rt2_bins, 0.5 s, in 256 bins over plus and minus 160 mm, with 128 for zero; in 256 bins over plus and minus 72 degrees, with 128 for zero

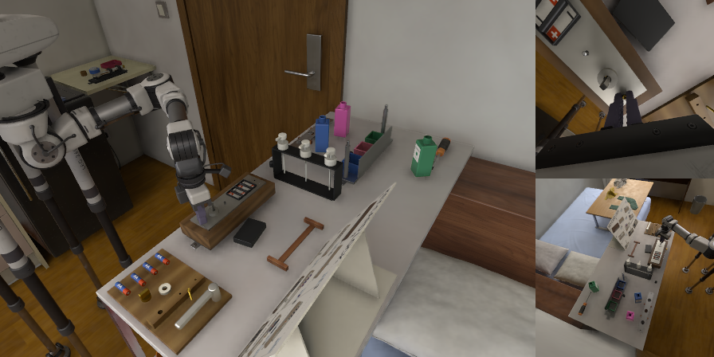R 680 44 62, 0 0 -100, 76 -66 0, 7. Base. Camera 1139 -515 679, -34 73 -59, 93 37 -7

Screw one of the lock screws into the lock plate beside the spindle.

0 128 128 128 128 128 24 254 128 128 128
